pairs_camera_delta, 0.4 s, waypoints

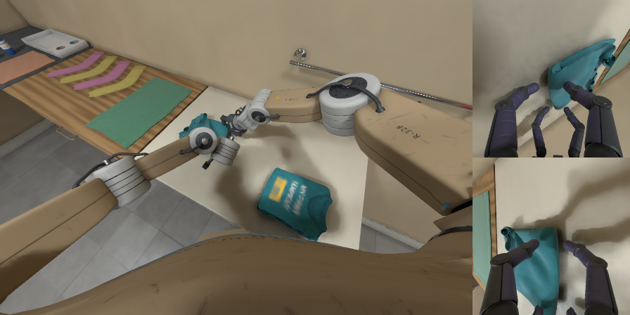R -33 -136 728, -33 -3 94, 72 64 27, 39, tips 0 -28 146, 0 28 147. L -81 -40 668, -22 -10 97, -74 -63 -23, 40, tips 0 28 146, 0 -28 147. Base. Head -7 57. Camera 1381, 0 -54 -84

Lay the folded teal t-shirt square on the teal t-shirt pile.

R: position x=-15 y=-3 z=+12 thumb thumb_x=+0 thumb_y=+0 thumb_z=+0 index index_x=+0 index_y=+0 index_z=+0 | L: position x=-18 y=-5 z=+13 grip=+1 thumb thumb_x=+0 thumb_y=+1 thumb_z=+0 index index_x=+0 index_y=+0 index_z=+0 | base forward=+0 left=+0 turn_left=+0.0
